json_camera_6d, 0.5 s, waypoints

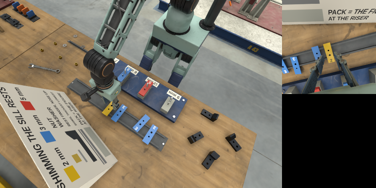R -137 41 686, -6 46 89, -83 -51 21, 41. Base. Camera 689, 8 -46 -88
{"arm": {"position": [-0.137, 0.041, 0.686], "rotation": [-0.549, 0.727, -0.412, -0.834, -0.513, 0.205], "gripper": 0.041}, "base": [0.000, 0.000, 0.000]}

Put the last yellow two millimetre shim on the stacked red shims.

{"arm": {"position": [-0.143, 0.045, 0.687], "rotation": [-0.548, 0.721, -0.424, -0.833, -0.517, 0.198], "gripper": 0.041}, "base": [0.000, 0.000, 0.000]}
